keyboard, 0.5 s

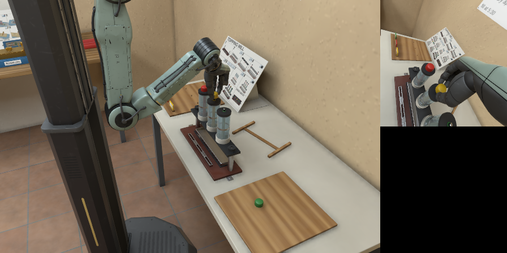R 85 608 1094, 2 100 4, 41 -5 91, 24, tips 20 32 148, 31 75 150, 8 76 149, -14 52 68. Base. Camera 898, -1 58 82, 100 2 0

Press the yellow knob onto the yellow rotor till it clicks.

> f10 x15
